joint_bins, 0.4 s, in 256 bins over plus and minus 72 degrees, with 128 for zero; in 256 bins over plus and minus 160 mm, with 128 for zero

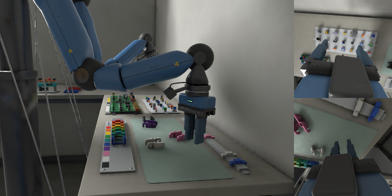R joints 13 18 89 0 -107 -46, 530 -316 61, 0 1 -100, 55 -83 -1, 26. L joints 23 8 122 0 -105 -23, 492 391 182, 39 16 -91, 3 -99 -16, 94. Torso joints 761. Base. Camera 368 -916 278, 4 98 -17, 100 -4 2

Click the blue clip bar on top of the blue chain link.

131 155 83 127 146 165 72 128 128 128 128 128 128 255 128 128 128 128
